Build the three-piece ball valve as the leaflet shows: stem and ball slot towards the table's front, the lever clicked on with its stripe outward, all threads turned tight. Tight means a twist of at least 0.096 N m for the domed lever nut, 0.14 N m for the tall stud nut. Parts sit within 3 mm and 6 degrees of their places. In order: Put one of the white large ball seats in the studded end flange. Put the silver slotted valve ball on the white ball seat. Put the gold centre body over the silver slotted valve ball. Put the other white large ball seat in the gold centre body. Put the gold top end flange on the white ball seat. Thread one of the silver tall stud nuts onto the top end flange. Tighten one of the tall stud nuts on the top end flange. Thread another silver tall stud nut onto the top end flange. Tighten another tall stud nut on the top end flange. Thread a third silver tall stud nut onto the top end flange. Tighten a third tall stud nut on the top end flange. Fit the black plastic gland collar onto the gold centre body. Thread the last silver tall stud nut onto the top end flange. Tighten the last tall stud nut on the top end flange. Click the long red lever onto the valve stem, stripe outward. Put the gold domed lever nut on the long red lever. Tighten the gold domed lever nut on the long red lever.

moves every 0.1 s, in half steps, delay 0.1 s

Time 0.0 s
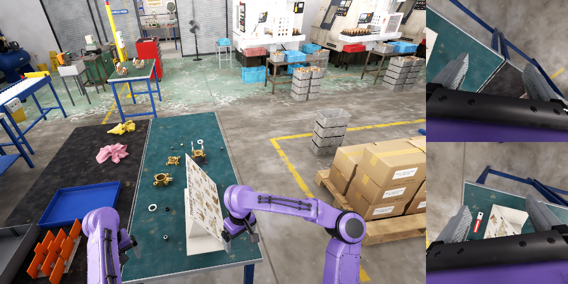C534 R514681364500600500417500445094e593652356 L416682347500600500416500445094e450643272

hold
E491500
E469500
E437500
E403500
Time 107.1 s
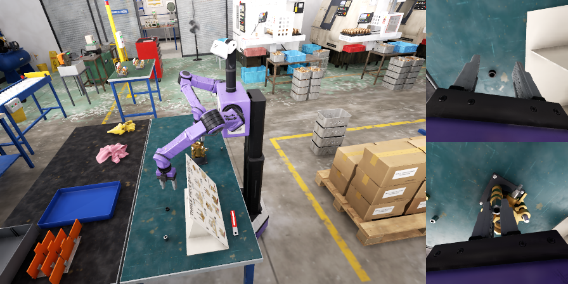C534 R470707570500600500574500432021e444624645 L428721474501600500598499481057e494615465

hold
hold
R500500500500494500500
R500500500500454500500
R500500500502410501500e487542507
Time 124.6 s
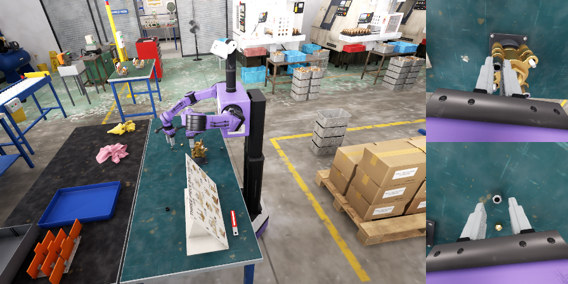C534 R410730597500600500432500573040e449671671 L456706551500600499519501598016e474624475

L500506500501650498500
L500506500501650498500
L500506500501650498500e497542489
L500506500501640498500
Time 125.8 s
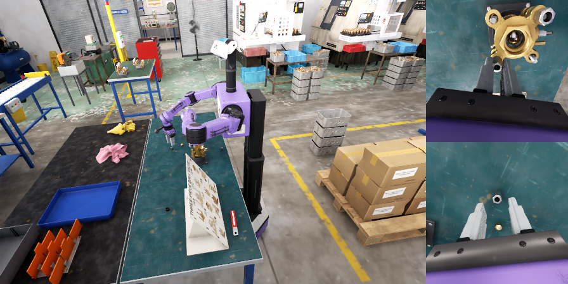C534 R410730597500600500432500573040e449671671 L456706551500600500599500487016e474634471

hold
hold
hold
L500498500499476502500
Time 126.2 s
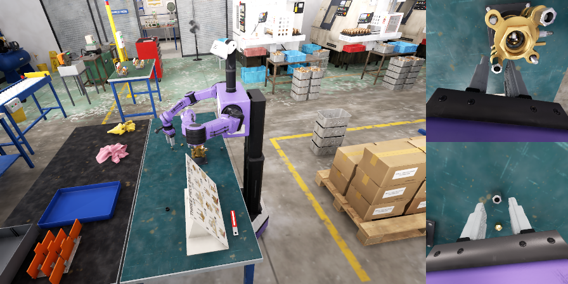C534 R410730597500600500432500573040e449671671 L456707551500600500599500487029e474635471

L500498500499432502500
L500500500499390502500e501476503
L500500500500364500500
L502500501500354500500
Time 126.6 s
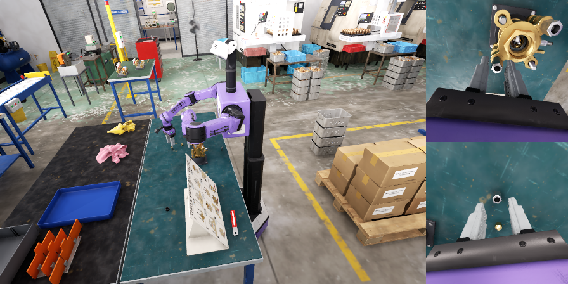C534 R410730597500600500432500573040e449671671 L456707551500600500597500525029e474632472

L500500500500352500500e502466510
L500498500500350500500
L500498500500350500500
L500500500500350500500e503460515
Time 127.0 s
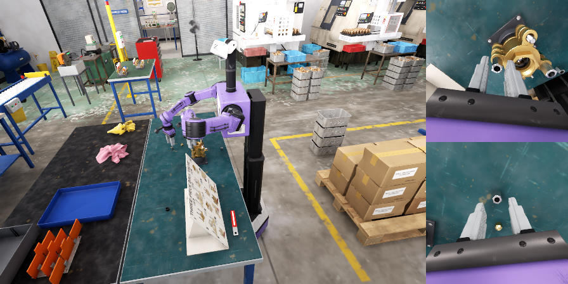C534 R410730597500600500432500573040e449671671 L456707551500600500547500588029e474625474

L500500500500352500500
L500500500500352500500
L500500500500352500500e507454522
L500500500500350500500e506456523
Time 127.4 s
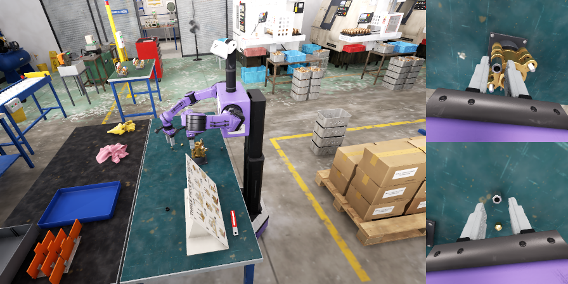C534 R410730597500600500432500573040e449671671 L456707551500600500467500594029e475618477

L500500500498350499500
L500498500498350499500e508452529
L500498500500352500500
L500498500500352500500e512450533
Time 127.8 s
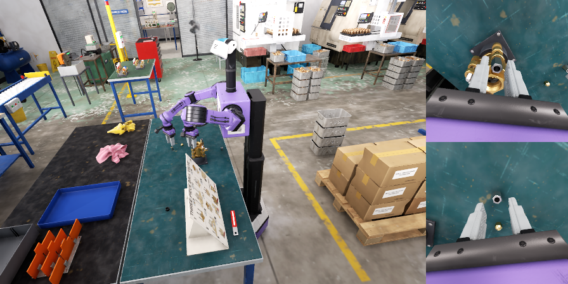C534 R410730597500600500432500573040e449671671 L456707551500600500408500539029e476611481

L500500500500352500500
L500500500500352500500e514446543
L500500500500352500500
L500500500500350500500e518446552
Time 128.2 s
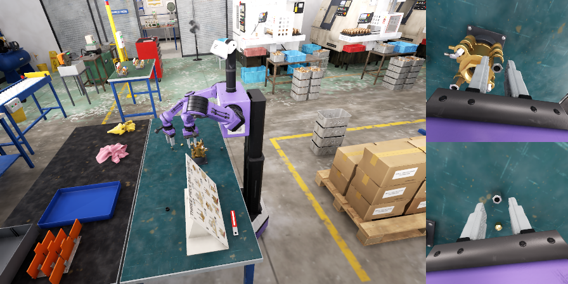C534 R410730597500600500432500573040e449671671 L456707551500600500409500459029e479602488

L500500500500350500500
L500500500500350500500e521446563
L500498500500352500500
L500498500500352500500
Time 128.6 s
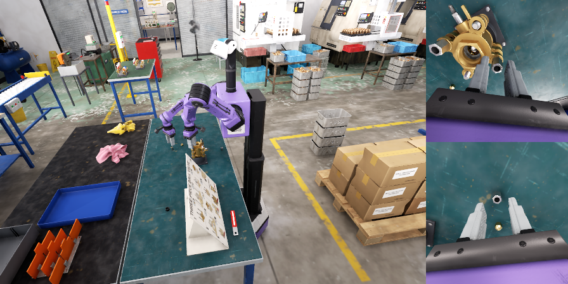C534 R410730597500600500432500573040e449671671 L456707551500600500469500405029e482593498

L500498500500352500500e530452576
L500500500500352500500
L500500500500352500500
L498500499500352500500e529470578
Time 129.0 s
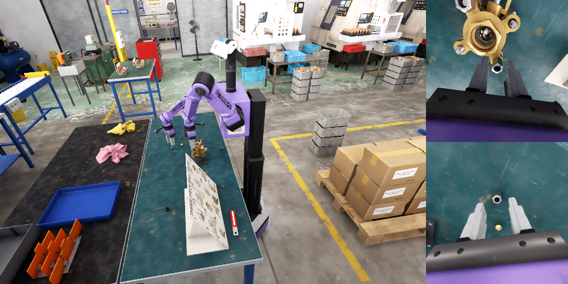C534 R410730597500600500432500573040e449671671 L456707552500600500550500413029e487585511

L498500499500352500500
L498500499500374500500
L500500500500412500500
L500498500499450502500
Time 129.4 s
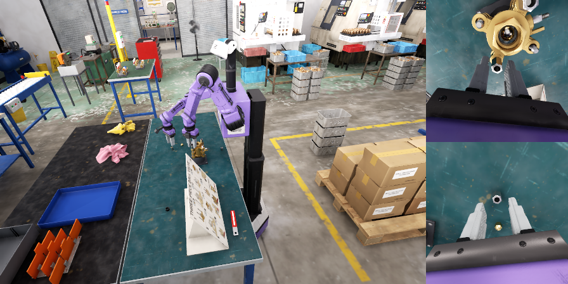C534 R410730597500600500432500573040e449671671 L456707551500600500596499473029e491582523

hold
hold
L500500500
L500500500502500501471
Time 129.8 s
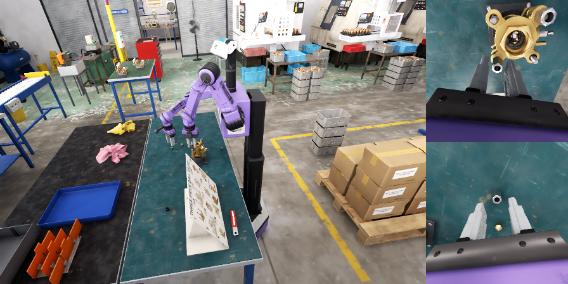C534 R410730597500600500432500573040e449671671 L456707551500600499599500488029e492581525

hold
hold
hold
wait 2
L500500500500548500500e486508470
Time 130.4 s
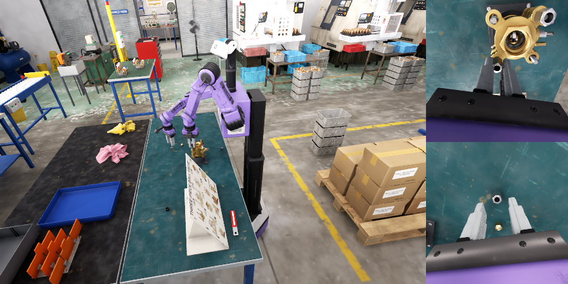C534 R410730597500600500432500573040e449671671 L456707551500600500599500488016e493581524

L500500500500594500500
L500502500501632498500
L500502500501644498500e466528417
L500502500501648498500
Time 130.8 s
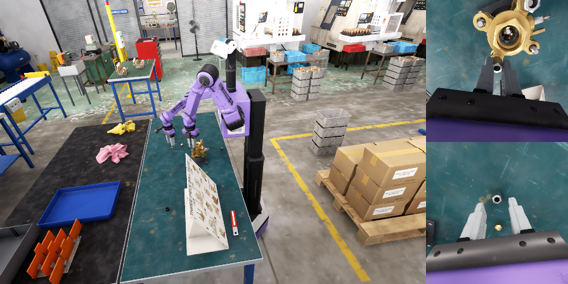C534 R410730597500600500432500573040e449671671 L456707551500600500582500443016e489584515

L500502500500648500500e465542412
L500502500501648498500
L500502500500648500500
L500502500501648498500e470556419
